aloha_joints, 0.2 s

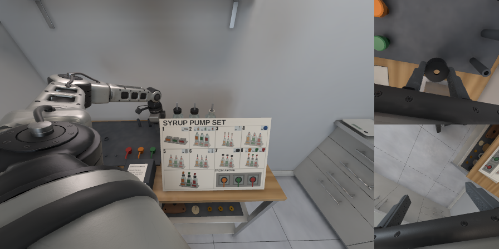R joints -18 131 40 103 -48 94 -145, 371 -284 432, 0 0 -100, 0 100 0, 110. L joints 71 82 -95 79 92 -66 -49, 373 550 71, 1 1 -100, 72 69 1, 42. Torso joints 480. Base. Head 44 40. Camera 101 60 544, 55 54 -64, 70 -71 0
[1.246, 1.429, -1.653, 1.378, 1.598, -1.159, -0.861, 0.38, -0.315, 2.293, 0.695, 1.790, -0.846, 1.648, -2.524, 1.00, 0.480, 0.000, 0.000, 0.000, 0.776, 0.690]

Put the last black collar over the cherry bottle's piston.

[1.330, 1.450, -1.575, 1.434, 1.573, -1.323, -0.750, 0.31, -0.315, 2.293, 0.695, 1.790, -0.846, 1.648, -2.524, 1.00, 0.480, 0.000, 0.000, 0.000, 0.773, 0.690]
